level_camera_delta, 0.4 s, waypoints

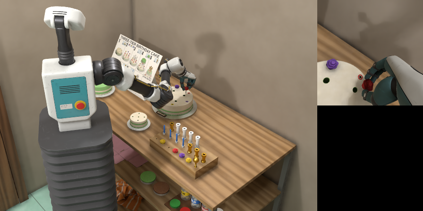R 167 1304 2078, -1 100 0, 78 1 62, 21, tips 15 28 124, 23 64 125, 6 64 125, -10 43 56, -22 42 51. Base. Camera 1443, 0 57 82, 100 0 0

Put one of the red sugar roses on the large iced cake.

R520513531500494498485t501508498i499496499m500496499r500499500l500500500 B500500500
